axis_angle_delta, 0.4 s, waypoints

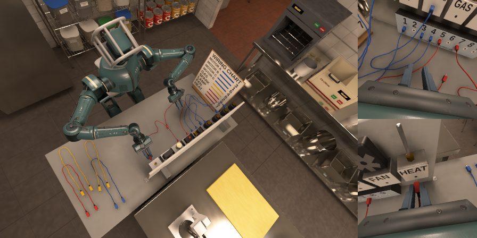R 585 -246 177, 73 -9 -68, -13 -99 0, 13. L 468 181 131, 73 0 -68, 0 -100 0, 24. Base. Camera 721 -419 1267, -15 41 -90, 71 68 19

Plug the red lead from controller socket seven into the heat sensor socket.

right position: 1.9 -0.4 0.2; rotation: 0.33 -0.92 -0.22 0.1; gripper: 0.0
left position: 0.0 0.0 0.0; rotation: -0.67 0.72 0.19 0.1
base: 0.0 0.0 0.0
